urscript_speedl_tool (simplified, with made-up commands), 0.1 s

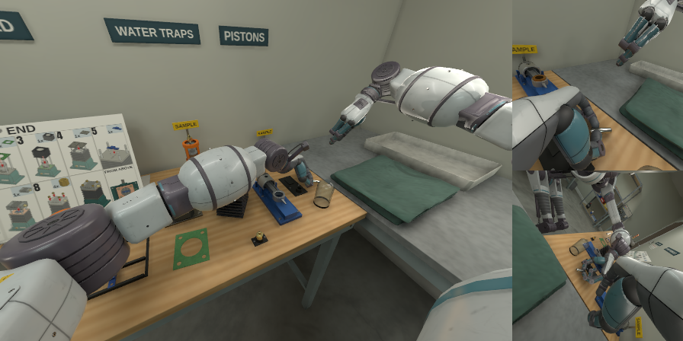R 324 275 653, -27 93 25, -76 -4 -65, 20, tips 22 30 153, 23 86 155, 8 54 93. L 213 407 540, 63 76 -14, -15 -6 -99, 0, tips 24 -43 133, 27 -69 135, 9 -55 82. Base. Camera 416, 0 55 84, 100 0 0

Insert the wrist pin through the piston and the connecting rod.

right: speedl(in_tool([0.000, 0.000, 0.000, 0.00, 0.00, 0.00]), a=5)
right: rq_move(212)
right: set_thumb([0.000, 0.000, 0.000])
right: set_index([0.000, 0.000, 0.000])
right: set_middle([0.000, 0.000, 0.000])
left: speedl(in_tool([0.026, 0.003, -0.033, 0.00, 0.00, 0.00]), a=5)
left: rq_move(255)
left: set_thumb([0.000, 0.000, 0.000])
left: set_index([0.000, 0.000, 0.000])
left: set_middle([0.000, 0.000, 0.000])
set_base([0.000, 0.000, 0.00])
